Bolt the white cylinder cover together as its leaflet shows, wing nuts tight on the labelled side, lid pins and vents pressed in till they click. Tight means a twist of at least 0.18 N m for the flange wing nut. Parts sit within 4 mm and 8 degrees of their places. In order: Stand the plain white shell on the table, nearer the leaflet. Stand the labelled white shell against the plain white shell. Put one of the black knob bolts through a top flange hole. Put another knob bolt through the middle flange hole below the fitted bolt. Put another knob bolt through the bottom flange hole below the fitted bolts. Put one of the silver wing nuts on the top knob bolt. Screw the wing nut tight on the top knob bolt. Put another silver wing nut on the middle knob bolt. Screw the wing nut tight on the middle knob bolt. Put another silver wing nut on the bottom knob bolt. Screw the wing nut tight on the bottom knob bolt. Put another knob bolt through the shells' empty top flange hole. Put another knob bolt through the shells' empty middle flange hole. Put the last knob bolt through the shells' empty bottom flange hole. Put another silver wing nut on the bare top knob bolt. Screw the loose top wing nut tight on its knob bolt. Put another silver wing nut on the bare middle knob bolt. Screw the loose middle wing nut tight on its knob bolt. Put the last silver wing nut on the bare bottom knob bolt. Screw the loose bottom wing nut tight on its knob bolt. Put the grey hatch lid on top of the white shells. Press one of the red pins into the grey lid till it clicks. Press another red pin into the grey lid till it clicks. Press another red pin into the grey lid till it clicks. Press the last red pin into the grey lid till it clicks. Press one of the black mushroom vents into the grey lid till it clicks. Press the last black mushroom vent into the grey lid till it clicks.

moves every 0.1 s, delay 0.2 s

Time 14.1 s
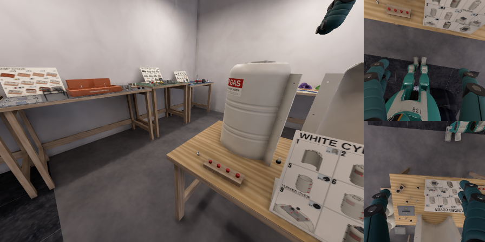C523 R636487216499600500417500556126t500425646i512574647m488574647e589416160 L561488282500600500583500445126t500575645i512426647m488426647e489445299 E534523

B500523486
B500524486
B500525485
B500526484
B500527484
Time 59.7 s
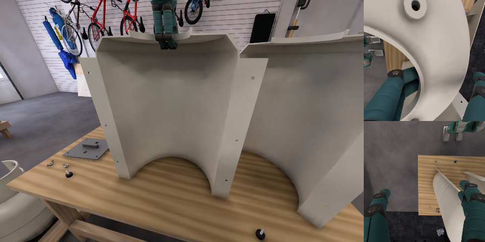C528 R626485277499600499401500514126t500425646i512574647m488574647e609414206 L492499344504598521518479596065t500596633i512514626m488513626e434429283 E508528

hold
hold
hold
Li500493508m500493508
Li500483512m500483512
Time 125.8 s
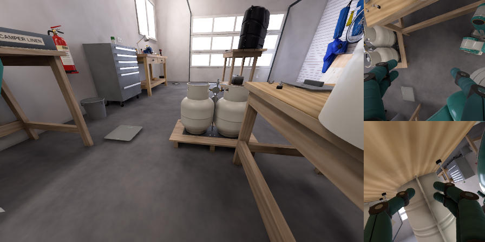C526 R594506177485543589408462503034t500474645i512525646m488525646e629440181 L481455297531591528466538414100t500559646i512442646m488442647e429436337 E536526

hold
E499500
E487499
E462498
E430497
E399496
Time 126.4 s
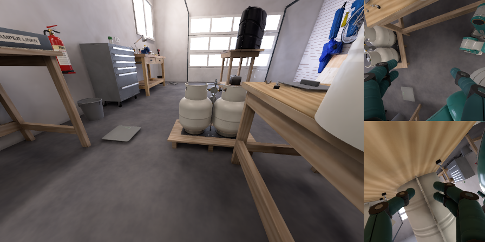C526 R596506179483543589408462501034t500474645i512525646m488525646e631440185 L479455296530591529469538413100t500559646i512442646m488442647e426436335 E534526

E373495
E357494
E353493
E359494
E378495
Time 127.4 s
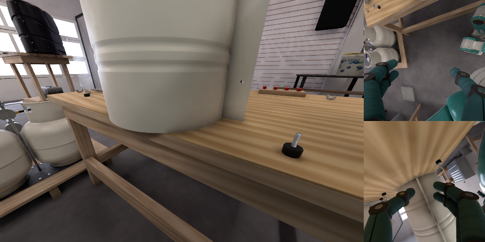C523 R579508295412543518464462415034t500474645i512525646m488525646e588441329 L426456232485591539568538437100t500559646i512442646m488442647e370437199 E467523

hold
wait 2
R499496495498500501500
R499490488495501502500
R498482479491502503500
R496475471486502504500
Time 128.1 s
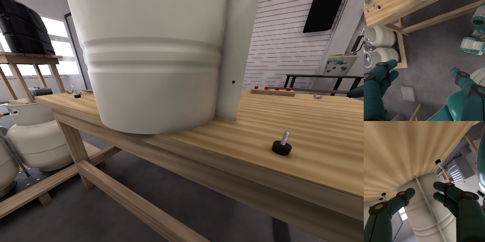C523 R577507296411542516466460415034t500474645i512525646m488525646e585441331 L426456230484591539570538439100t500559646i512442646m488442647e370437195 E466523

R495469463483502505500
R495464458480503506500
R495461457479503506500
R495459458478503506500
R495458459478504506500
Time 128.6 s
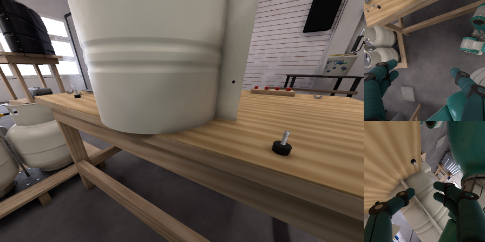C523 R575492279409539509466437431034t500474645i512525646m488525646e588443330 L426456230484591539570538439100t500559646i512442646m488442647e370437195 E466523

R495457460477504506500
R495455462476504507500
R494453464475505507500
R494452466474505506500
R495449468473506505500
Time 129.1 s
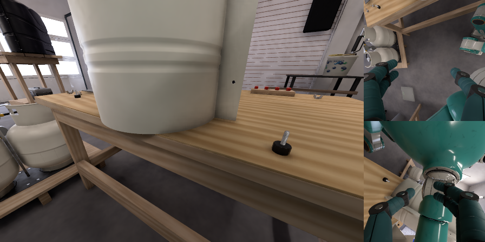C523 R572469256405532502469411467034t500474645i512525646m488525646e597445323 L426456230484591539570538439100t500559646i512442646m488442647e370437195 E466523

R495448473472507505500
R495446477471508506500
R495446482470508505500
R495446487469509505500
R495447494468510505500
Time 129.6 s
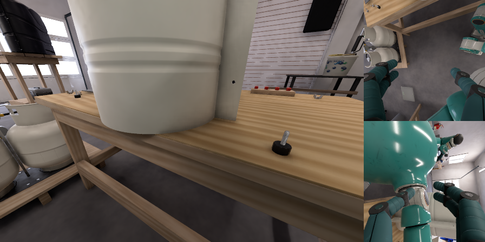C523 R569440241403524501477405519034t500474645i512525646m488525646e607445310 L426456230484591539570538439100t500559646i512442646m488442647e370437195 E466523

R496449501469511505500
R496451508469512505500
R496454513469512505500
R497458519469513506500
R497461524470513506500
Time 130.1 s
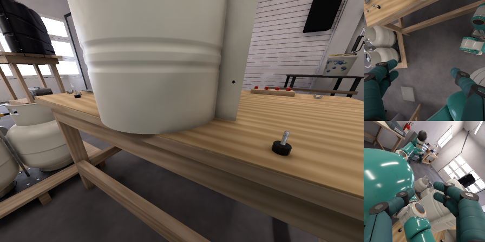C523 R566412240402519509493431572034t500474645i512525646m488525646e613440297 L426456230484591539570538439100t500559646i512442646m488442647e370437195 E466523

R497464529470514506500
R496468533471515506500
R496472537472515507500
R496475541472515508500
R497479544472516509500
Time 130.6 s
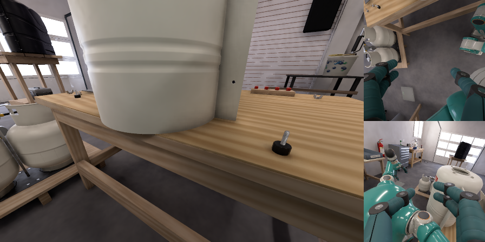C523 R564391254405519524521483596034t500474645i512525646m488525646e614436289 L426456230484591539570538439100t500559646i512442646m488442647e370437195 E466523

R496482545472516509500
R496486547473516510500
R496489549473517510500e499500503
R496492550474516511500e499501505
R496495550475516512500
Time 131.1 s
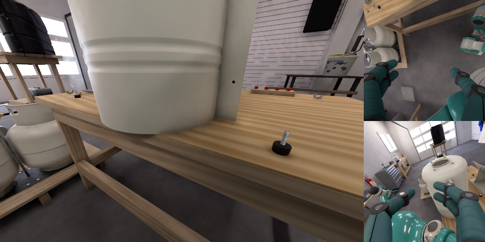C523 R562380279411521541546538580034t500474645i512525646m488525646e612434290 L426456230484591539570538439100t500559646i512442646m488442647e370437195 E466523

R495499551475517513500
R495502552474517513500
R495505552475517513500
R494507548477516513500e497505512
R496505529486510508500
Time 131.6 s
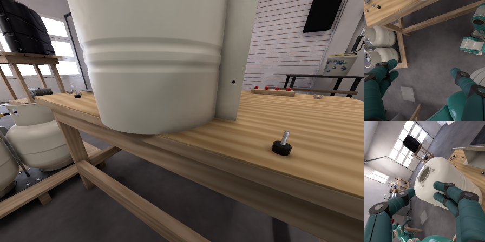C523 R560378308421527555551579534034t500474645i512525646m488525646e611434295 L426456230484591539570538439100t500559646i512442646m488442647e370438195 E466523

R499501509
hold
hold
hold
hold
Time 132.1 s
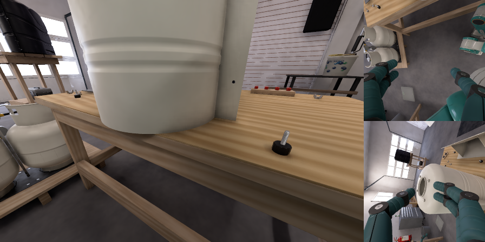C523 R558380321426531560543590508034t500474645i512525646m488525646e610435298 L426456230484591539570538439100t500559646i512442646m488442647e370437195 E466523

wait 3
R497506521490507507500e502504500
R495512543479515513500e501507505
R493517551476517515500e500506506
R492520551476517516500e502506501
R493522549477518516500
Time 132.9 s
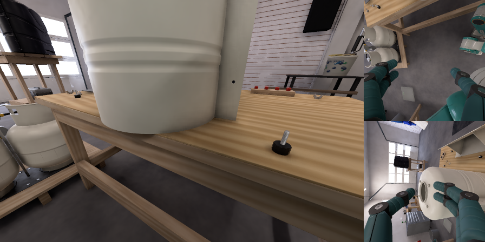C523 R557383330430533563535593490034t500474645i512525646m488525646e610437299 L426456230484591539570538439100t500559646i512442646m488442647e370437195 E466523

R493524548477518516500
R492527546477518515500
R491530544477518515500
R491533542477519515500
R491535541477519514500
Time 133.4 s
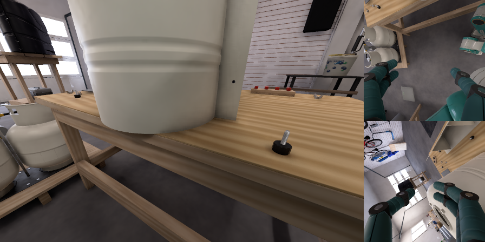C523 R553396358441544568495582443034t500474645i512525646m488525646e610439301 L426456230484591539570538439100t500559646i512442646m488442647e370437195 E466523

R490539540477519514500
R489541538477520513500
R488543535478521512500
R487546533478521512500e490501518
R488547530478520511500
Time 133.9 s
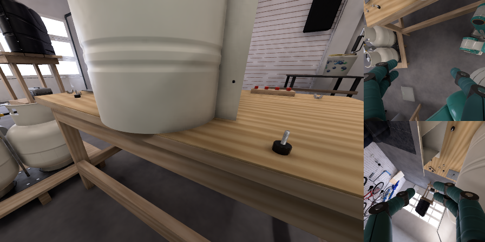C523 R547417380452560564453544424034t500474645i512525646m488525646e608437304 L426456230484591539570538439100t500559646i512442646m488442647e370437195 E466523

R488549528478521509500
R487551525478521507500
R486552522479521506500
R486553520480521504500
R486554517480521502500
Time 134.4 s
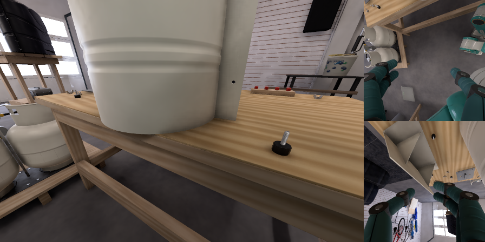C523 R540444396463577552420502441034t500474645i512525646m488525646e601440316 L426456230484591539570538439100t500559646i512442646m488442647e370438195 E466523

R486555515481521501500
R486555512482521500500
R486556509482520498500e474521524
R485557507483519496500e472517521
R485556506484519494500
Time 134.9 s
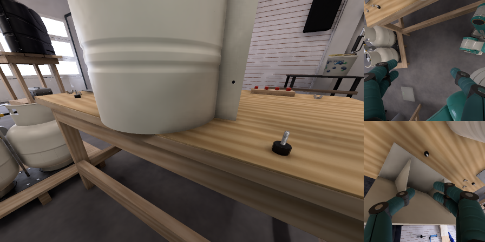C523 R533475405477592532403483481034t500474645i512525646m488525646e588450331 L426456230484591539570538439100t500559646i512442646m488442647e370437195 E466523

R486555504485518493500
R487550502487515494500
R489543501490513494500
R492530500493509495500
R495519500495506497500
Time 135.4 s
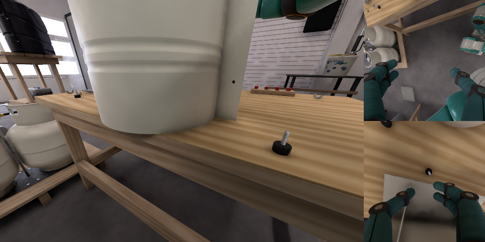C523 R526505407494600508402493518034t500474645i512525646m488525646e572462342 L426456230484591539570538439100t500559646i512442646m488442647e370437195 E466523

R498509500
hold
hold
hold
R496502499
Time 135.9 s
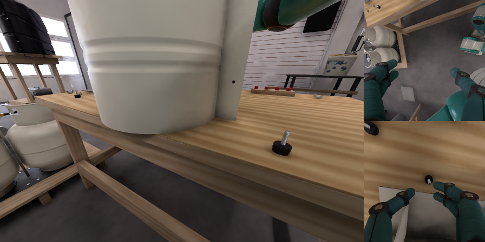C523 R523515406500600500404500529034t500474645i512525646m488525646e565466345 L426456230484591539570538439100t500559646i512442646m488442647e370437195 E466523

R493506498t500506498i500496499m500496499
R493511498t500502500i500498500m500498500
R495515498t500508498i500495499m500495499
R497518499t500499501i500501501m500501501
R499519500i500501501m500501501
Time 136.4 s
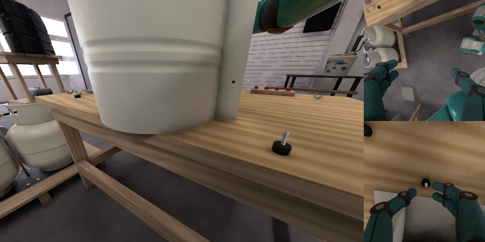C523 R521518406500600500404500528028t500477645i512522646m488522646e564467345 L426456230484591539570538439100t500559646i512442646m488442647e370437195 E466523

R500515500
R500511500
R499506500
hold
R500501500
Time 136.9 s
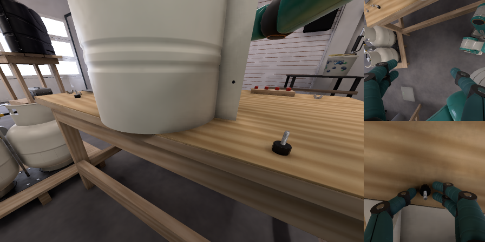C523 R520526406500600500404500528029t500476645i512523647m488523647e564471345 L426456230484591539570538439100t500559646i512442646m488442647e370437195 E466523

hold
Rt500504500i500496500m500496500
R500500500t500505500i500495500m500495500
R500499500i500495500m500495500
Rt500505500i500495500m500495500
Rt500505500i500495500m500495500
Rt500505500i500495500m500495500
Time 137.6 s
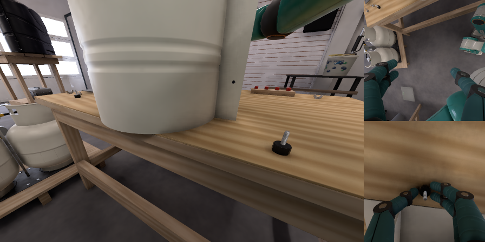C523 R520526405500600500404500528020t500481645i512518647m488518647e564471345 L426456230484591539570538439100t500559646i512442646m488442647e370437195 E466523

Rt500499500i500495500m500494500
Rt500511496i500492497m500491497
Rt500523488i500484492m500484492
Rt500532481i500478488m500478488
Rt500530483
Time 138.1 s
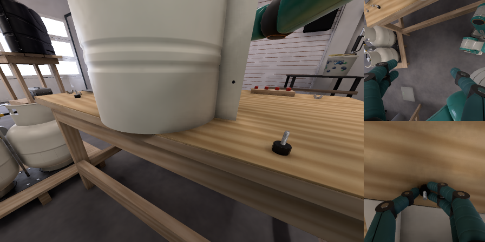C523 R520526406500600500404500528012t500484646i512513647m488513647e564470345 L426456230484591539570538439100t500559646i512442646m488442647e370437195 E466523

R500498500i500477489m500478489
R500496500
R500491500
R500486500
R500481500
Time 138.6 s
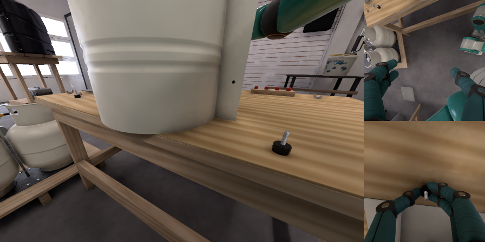C523 R520525406500600500404500528010t500486644i512513646m488513646e564470345 L426456230484591539570538439100t500559646i512442646m488442647e370437195 E466523

R500479500
R500482500
R500488500
R500494500
R500498500
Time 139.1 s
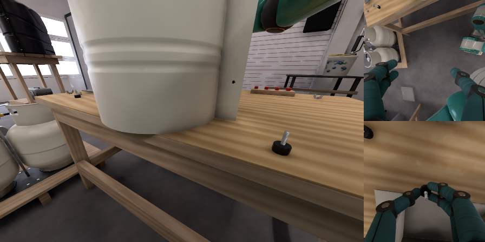C523 R520515406500600500404500528010t500486644i512513646m488513646e564467345 L426456230484591539570538439100t500559646i512442646m488442647e370437195 E466523

hold
hold
R500495500502500502500
R501488500505500505500
R502479499509500510500
R502471499512500514500
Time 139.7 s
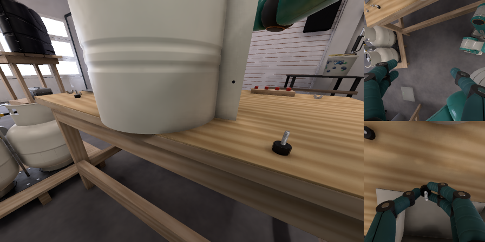C523 R520513406499600501404498528010t500486644i512513646m488513646e564466345 L426456230484591539570538439100t500559646i512442646m488442647e370437195 E466523

R502467499514500515500
R501468498513500515500
R501476498510500511500
R501485499506500507500
R500493500503500504500
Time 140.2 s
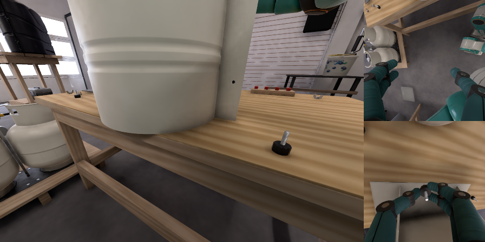C523 R520498405476594523408470525010t500486644i512513646m488513646e583458337 L426456230484591539570538439100t500559646i512442646m488442647e370437195 E466523

hold
hold
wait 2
R500499500 L500499500
R500493500e500496500 L500494499e501495500
R500485500t500528485m500477489e500491500 L501486499e502487497
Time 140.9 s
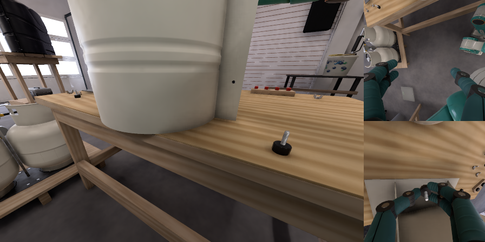C523 R521494405469591528410462523010t500486644i512513646m488513646e587455333 L426456230484591539570538439100t500559646i512442646m488442647e370437195 E466523

R500477499e499489500 L502479499501500500500e503481496
R500474499e497489501 L501475499e503479497
R500476500500500500500e497487500 L500476500e503479496
R500481501e498486500 L500480501e502481495
R500483500e497487500 L499482501e502482496
